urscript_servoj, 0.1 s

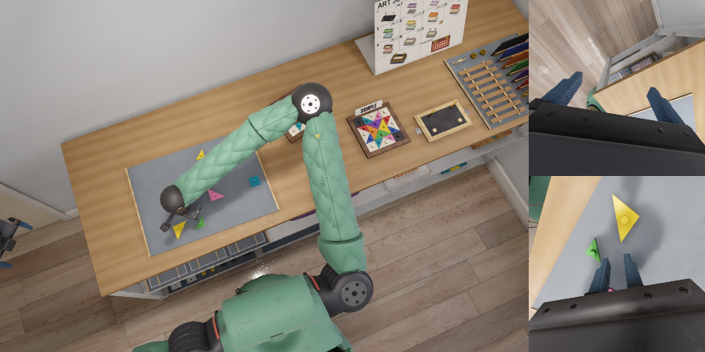R joints 119 12 -109 121 -70 66 140, 506 143 858, 0 -1 -100, 65 76 -1, 24. L joints 132 87 -106 109 -79 114 -108, 558 632 1044, 0 0 -100, 74 -67 0, 110. Torso joints 461. Camera 102 7 2222, 30 -12 -95, -38 -92 -1
servoj([2.0846, 0.2082, -1.9022, 2.1136, -1.2274, 1.1567, 2.4496]) # right
rq_move(200) # right
servoj([2.3113, 1.5183, -1.8425, 1.9100, -1.3772, 1.9935, -1.8795]) # left
rq_move(0) # left
set_torso([0.461])

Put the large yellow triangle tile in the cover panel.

servoj([2.0833, 0.1320, -1.8779, 2.0826, -1.2141, 1.1469, 2.4958]) # right
servoj([2.3118, 1.5172, -1.8420, 1.9101, -1.3763, 1.9938, -1.8785]) # left
